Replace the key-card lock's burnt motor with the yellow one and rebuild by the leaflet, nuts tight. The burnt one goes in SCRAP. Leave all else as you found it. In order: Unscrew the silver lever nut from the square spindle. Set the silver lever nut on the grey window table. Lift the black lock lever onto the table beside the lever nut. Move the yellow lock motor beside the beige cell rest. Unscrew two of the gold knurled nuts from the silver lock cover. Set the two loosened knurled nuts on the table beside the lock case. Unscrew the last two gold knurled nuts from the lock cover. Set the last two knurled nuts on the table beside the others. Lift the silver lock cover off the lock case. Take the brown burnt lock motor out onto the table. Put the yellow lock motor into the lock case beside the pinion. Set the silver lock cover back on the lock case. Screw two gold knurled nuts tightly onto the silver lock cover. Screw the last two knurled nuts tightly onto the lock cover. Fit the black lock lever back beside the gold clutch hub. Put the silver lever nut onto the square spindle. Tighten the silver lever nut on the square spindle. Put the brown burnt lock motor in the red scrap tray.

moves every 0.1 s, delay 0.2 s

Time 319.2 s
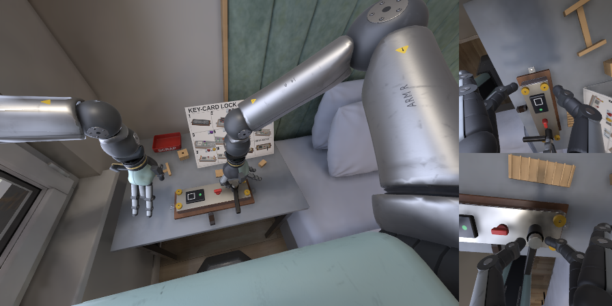C550 R505638325500600500589500546032t500474645i523597634m500523646r477599632e562519327 L434626315500600500513500599059t500539645i523400631m500462647r477401632e379523277

R501499499500441500500
R501499499500454500500i500504496
R500499500500477500500
Ri500504497
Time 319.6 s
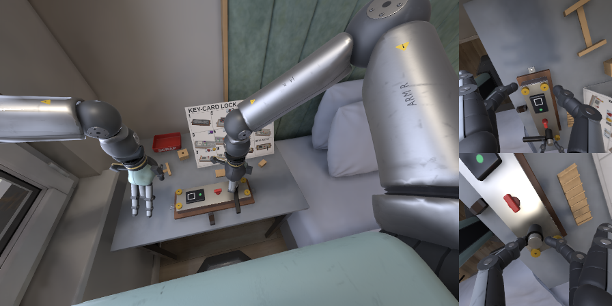C550 R505638325500600500520500598032t500474645i523599632m500523646r477599632e560516326 L434626315500600500513500599059t500539645i523400631m500462647r477401632e379523277

Ri500502498
R501499499i500503497
Rt500504500m500497501r500503497
Rt500505500m500496501
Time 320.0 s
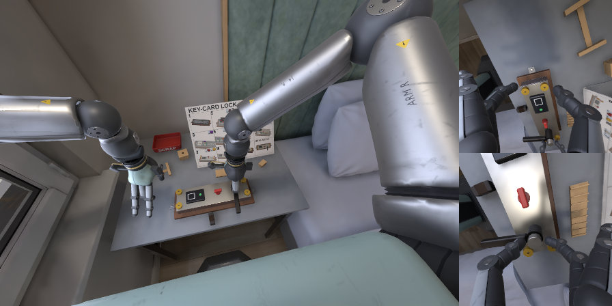C550 R505638326500600500500500600032t500474645i523601631m500523646r477599632e559516326 L434626315500600500513500599059t500539645i523400631m500462647r477401632e379523277

Rt500505500m500495500
Rt500503500m500498500
Rt500504499i500499501m500494498r500503497
Rt500509497i500495505m500486495r500501499
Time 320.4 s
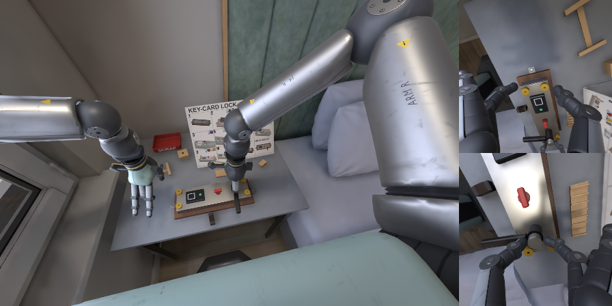C550 R505638325500600500500500600025t500478645i523603629m500520647r477598633e559515326 L434626315500600500513500599059t500539645i523400631m500462647r477401632e379523277

Rt500514494i500494505m500479491r500498502
Rt500514494i500494505r500496503
Rt500515494i500494505m500479491r500495504
Ri500494505r500495503
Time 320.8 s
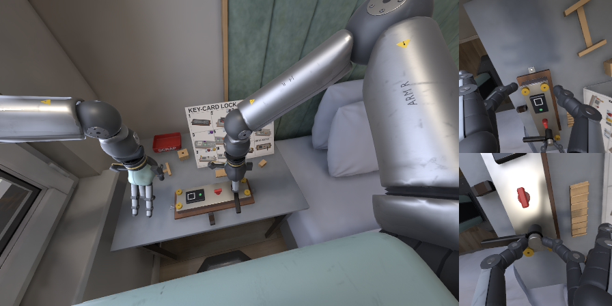C550 R505638325500600500500500600019t500480644i523598633m500517646r477596635e559516326 L434626315500600500513500599059t500539645i523400631m500462647r477401632e379523277

Rt500514495i500493505r500495503
Rr500496503
R501499499500513500500r500494504
R501499499500537500500i500497502r500495503e503505502
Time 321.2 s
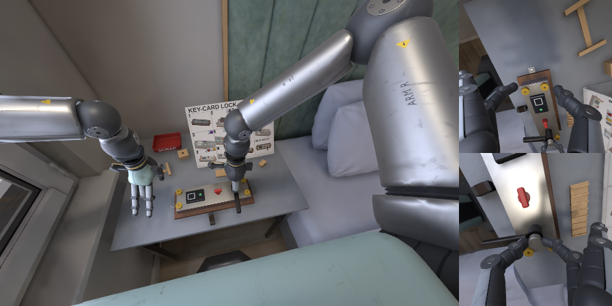C550 R505638325500600500500500600019t500480644i523590639m500517646r477589639e559516326 L434626315500600500513500599059t500539645i523400631m500462647r477401632e379523277

R501499499500554500500i500496502r500499500
R501499499501559500500r500500499
R500499499501560500500r500498501
R500499499500560500500i500496502r500495502e506510504
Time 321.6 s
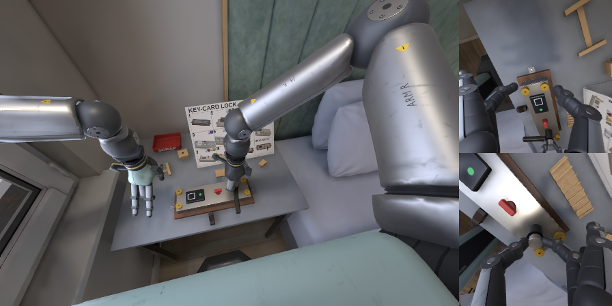C550 R505638325500600499556501583019t500480644i523586642m500517646r477585642e561518326 L434626315500600500513500599059t500539645i523400631m500462647r477401632e379523277

R501499499500559500500
R501499499501560500500i500496502r500496502
R500499499501558500500i500497501r500497502e505511503
R500499499500559500500
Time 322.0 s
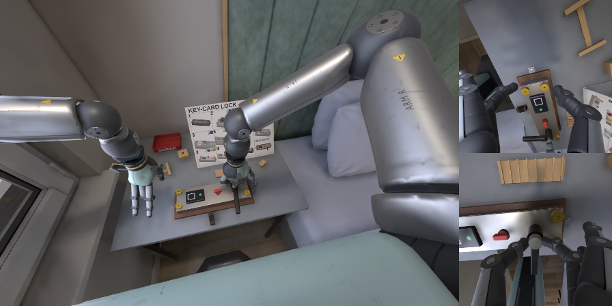C550 R505638325500600499600500508019t500481644i523582643m500517646r477581644e564523328 L434626315500600500513500599059t500539645i523400631m500462647r477401632e379523277

R500499499500560500500i500497501e504510503
R500499499500560500500
R500499499500560500500
R500499499500559500500e504510502
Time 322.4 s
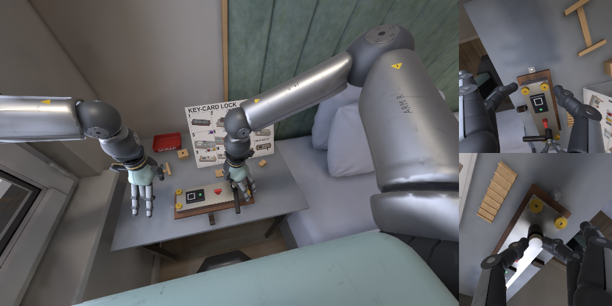C550 R505638325500600500569500427019t500481644i523579645m500517646r477578645e567528329 L434626315500600500513500599059t500539645i523400631m500462647r477401632e378523277

R500499499500559500500
R500499499500560499500
R500499499500559499500e501508502
R500499499500560500500
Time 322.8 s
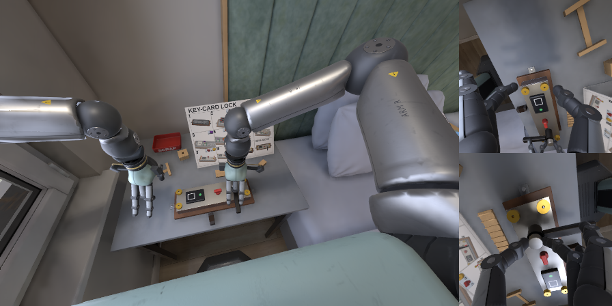C550 R505638325499600500486499401019t500481644i523578645m500517646r477578645e569532330 L434626315500600500513500599059t500539645i523400631m500462647r477401632e378523277

R501499499501560500500
R501499499501559500500e502508501
R500499500500559500500e499500500
R500499500500560500500e497494499
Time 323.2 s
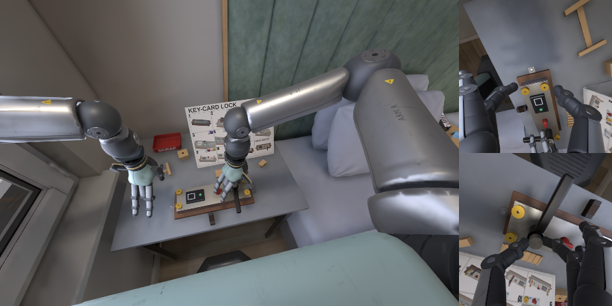C550 R505638325500600500414500449019t500481644i523578645m500517646r477578646e571537331 L434626315500600500513500599059t500539645i523400631m500462647r477401632e379523277

R500499500500560500500
R501498499500560500500
R501499499500560500500e502508501
R501499500501559500500e499501500
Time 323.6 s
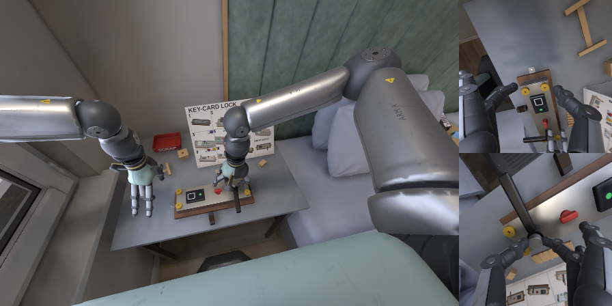C550 R505638325500600499407500536019t500481644i523578645m500517646r477578646e571536331 L434626315500600500513500599059t500539645i523400631m500462647r477401632e379522277

R501499500501546500500e497493499
R500499499500523500500
hold
hold
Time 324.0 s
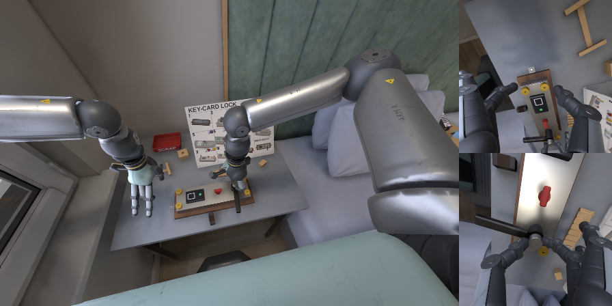C550 R505638325500600500455500589019t500481644i523578645m500517646r477578646e571537331 L434626315500600500513500599059t500539645i523400631m500462647r477401632e379523277

hold
Rt500507498m500489496
Rt500501500m500499500
Rt500499500m500501500
R501499499
Rt500499500m500500499
Rm500501500
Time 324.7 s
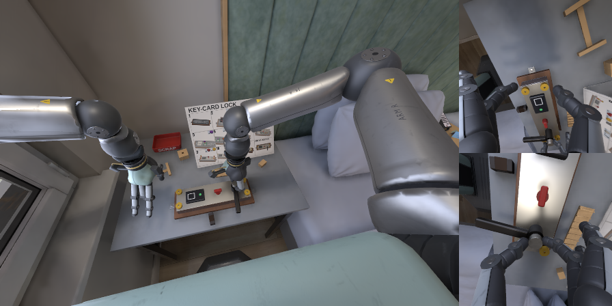C550 R505638325500600499456500590022t500479645i523578645m500519647r477578646e570536331 L434626315500600500513500599059t500539645i523400631m500462647r477401632e379523277

Rt500496500m500503500
Rt500496499m500503500
Ri500503499m500503500r500503498
Rt500499500i500513493r500513493
R500499499500487500500i500516491r500514492
